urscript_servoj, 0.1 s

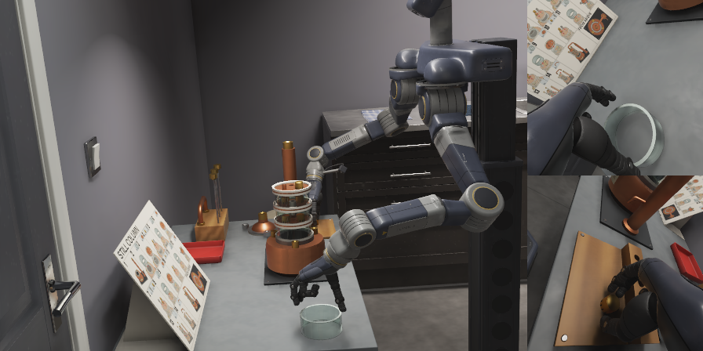R joints 83 58 -106 69 109 -61 -94, 405 -346 18, 2 5 -100, 35 93 6, 35, tips 15 22 125, 24 72 125, 7 72 125, -10 40 66, -22 40 59. L joints 92 46 -82 76 76 -64 -57, 433 431 64, 0 0 -100, -86 51 0, 96, tips 15 12 123, 24 -106 124, 6 -106 126, -10 -41 66, -22 -39 60. Torso joints 613. Base. Camera 487 1875 753, 4 -97 -24, -100 -2 -8
servoj([1.4401, 1.0183, -1.8430, 1.1995, 1.8939, -1.0687, -1.6384]) # right
rq_move(161) # right
set_thumb([0.015, 0.022, 0.125]) # right
set_index([0.024, 0.072, 0.125]) # right
set_middle([0.007, 0.072, 0.125]) # right
set_ring([-0.010, 0.040, 0.066]) # right
set_little([-0.022, 0.040, 0.059]) # right
servoj([1.6108, 0.8084, -1.4245, 1.3312, 1.3321, -1.1090, -0.9923]) # left
rq_move(0) # left
set_thumb([0.015, 0.012, 0.123]) # left
set_index([0.024, -0.106, 0.124]) # left
set_middle([0.006, -0.106, 0.126]) # left
set_ring([-0.010, -0.041, 0.066]) # left
set_little([-0.022, -0.039, 0.060]) # left
set_torso([0.613])
set_base([0.000, 0.000, 0.0000])

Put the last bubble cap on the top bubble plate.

servoj([1.4409, 1.0190, -1.8431, 1.2009, 1.8931, -1.0680, -1.6372]) # right
rq_move(190) # right
set_thumb([0.015, 0.028, 0.125]) # right
set_index([0.024, 0.064, 0.125]) # right
set_middle([0.007, 0.064, 0.125]) # right
set_little([-0.021, 0.040, 0.059]) # right
set_index([0.024, -0.106, 0.125]) # left
set_little([-0.021, -0.039, 0.060]) # left
set_base([0.000, 0.000, 0.0002])
